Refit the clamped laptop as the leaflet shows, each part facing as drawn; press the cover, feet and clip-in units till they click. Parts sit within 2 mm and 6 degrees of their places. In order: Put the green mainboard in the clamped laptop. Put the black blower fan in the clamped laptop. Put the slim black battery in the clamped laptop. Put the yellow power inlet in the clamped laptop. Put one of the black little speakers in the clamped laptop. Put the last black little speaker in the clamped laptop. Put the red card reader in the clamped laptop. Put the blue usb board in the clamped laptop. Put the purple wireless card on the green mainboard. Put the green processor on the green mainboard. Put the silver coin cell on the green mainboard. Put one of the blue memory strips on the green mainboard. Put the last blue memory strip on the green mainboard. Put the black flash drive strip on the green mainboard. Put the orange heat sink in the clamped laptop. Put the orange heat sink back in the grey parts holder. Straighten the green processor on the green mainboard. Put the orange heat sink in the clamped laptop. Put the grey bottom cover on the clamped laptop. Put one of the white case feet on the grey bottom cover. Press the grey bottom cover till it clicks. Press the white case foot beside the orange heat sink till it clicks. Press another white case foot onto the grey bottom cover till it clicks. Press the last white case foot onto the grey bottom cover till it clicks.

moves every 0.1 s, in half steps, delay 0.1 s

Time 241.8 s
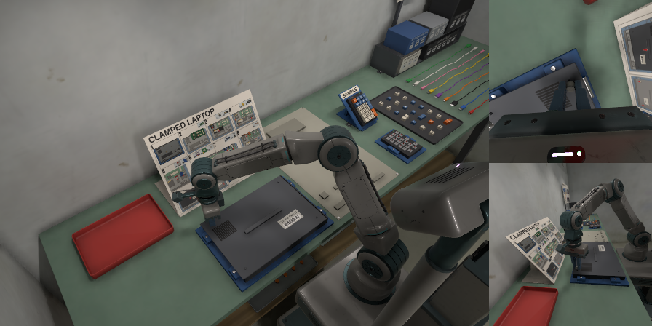C548 R467733403500600501472499596015e552654405

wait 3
R502502501
R504502502
R504504502
R503504499
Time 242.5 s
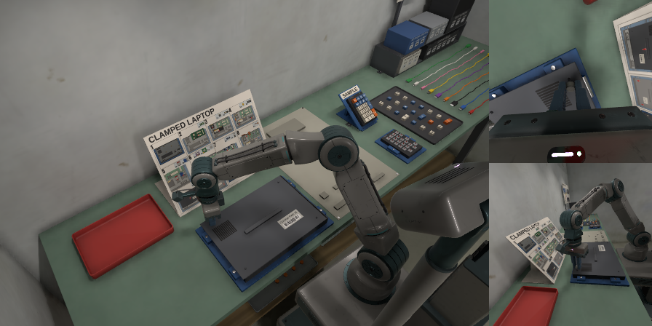C548 R467733404500600501472500596015e553653405

R500506500
R500508500
R500510500
R500508500
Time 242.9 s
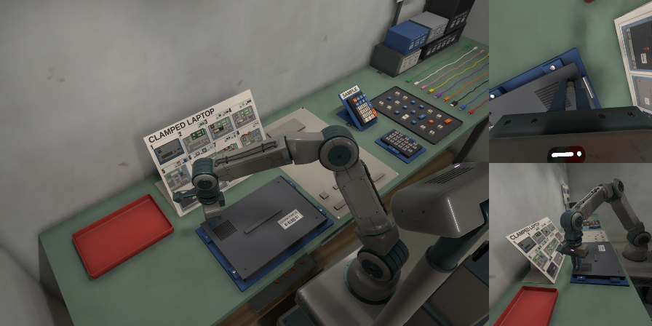C548 R468734404500600501472500596015e552654405

hold
R502502501
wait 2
R500506500
R500512500
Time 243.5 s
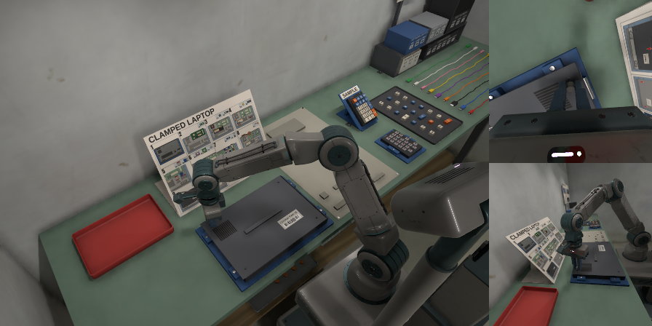C548 R468735404500600501472500596015e552654405

R500518500
R500524500
hold
R500526500
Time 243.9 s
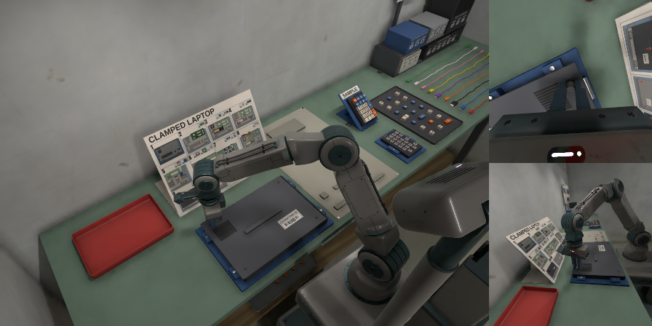C548 R468735404499600501472499596015e552654405

hold
R500526500499500497500
hold
R500522500
R500512500
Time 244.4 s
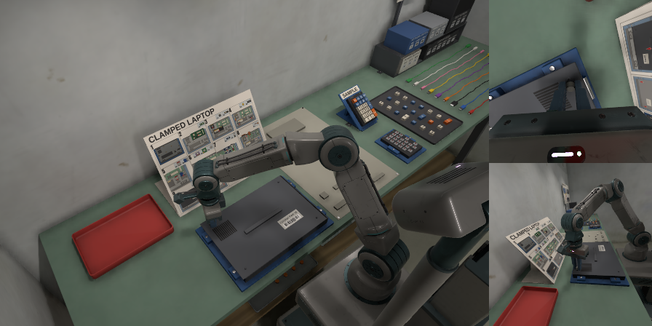C548 R468735404500600501472499596015e552654405

R500502500
R500498500
R500496500
hold
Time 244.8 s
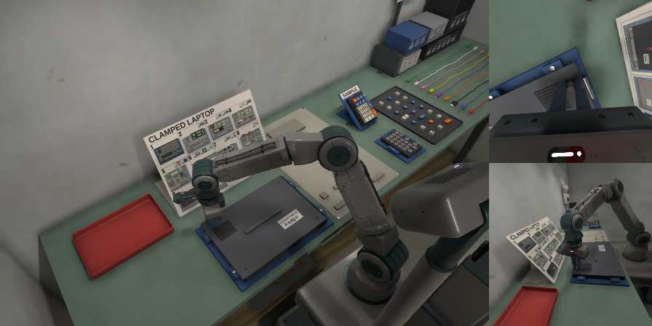C548 R468735404501600501472500596015e552654405

hold
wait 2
R500502500
hold
hold
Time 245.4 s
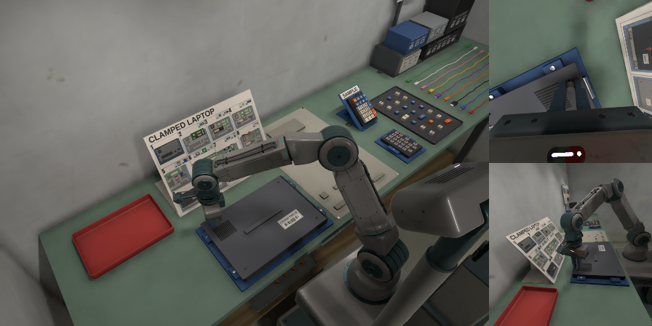C548 R468735403501600501472500596015e552654405

hold
R500500500500500500510
R500500500500500500506
hold
hold
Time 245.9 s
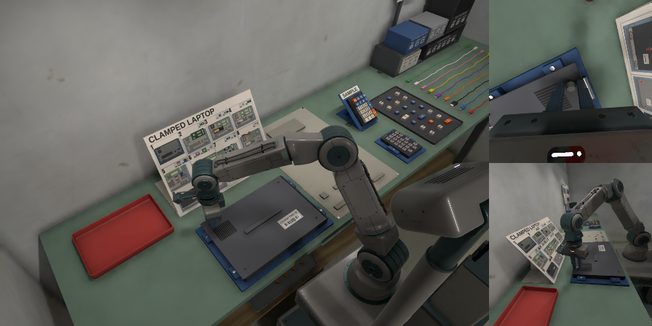C548 R468735404501600501472500596021e552654405

R500496500
R500488500
R498482499
R496486500
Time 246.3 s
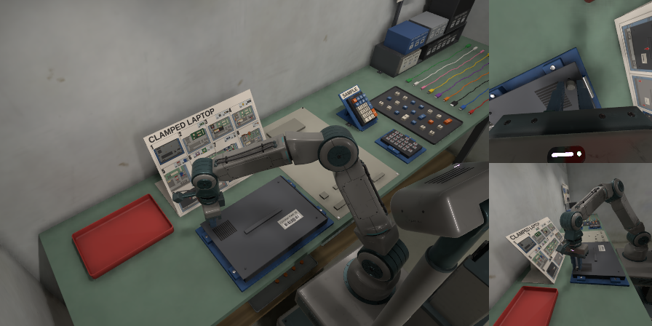C548 R468733404501600501472500596021e552654405

R494494499
hold
hold
hold
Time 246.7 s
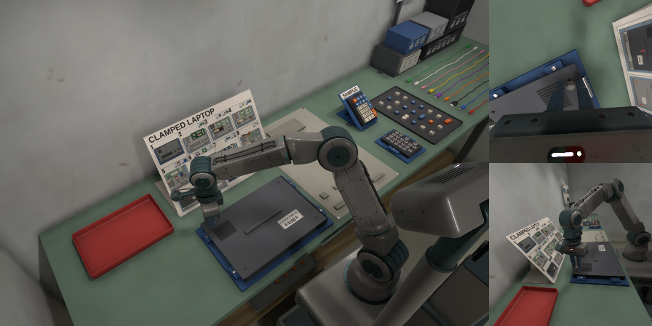C548 R467732403501600501472500596021e552654404

R500500500500500500479
hold
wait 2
R502502501
R502508501
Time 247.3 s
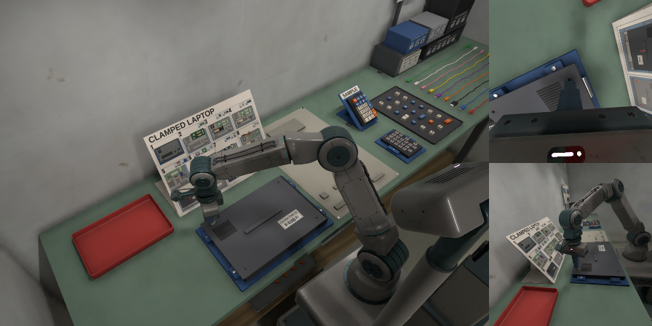C548 R467732403501600501472500596000e552654404

R500510500
R500512500
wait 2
R500518500
R500524500
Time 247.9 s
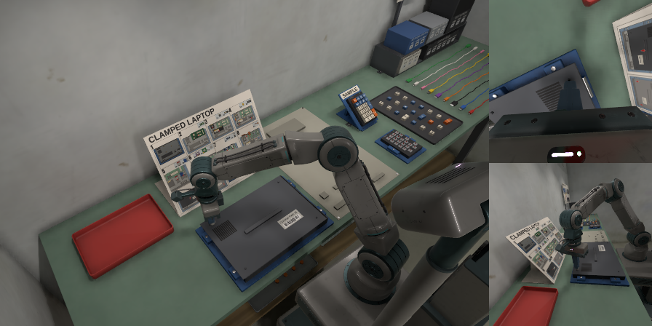C548 R467732403500600501472499596000e552654404

R500528500
R500532500
R500534500
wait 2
R500524500
R500512500
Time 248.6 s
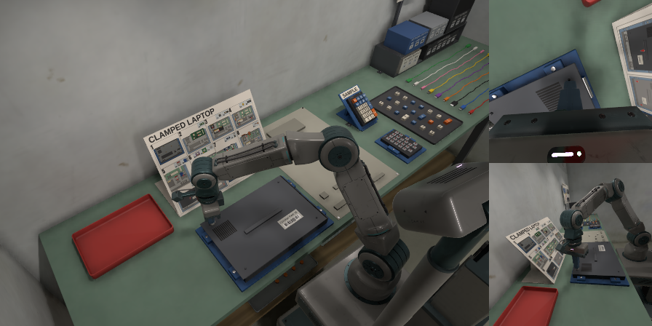C548 R467732403499600501472499596000e552654404

R500504500
R500498500
R500492500
R500484500
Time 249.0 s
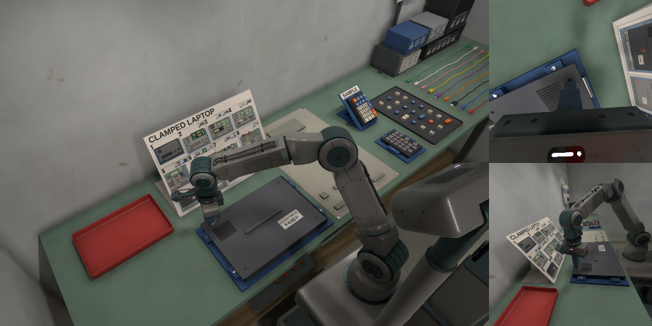C548 R467732403501600501472500596000e552654404

R500478500
R500476500500500500523
R502478501
R502480501
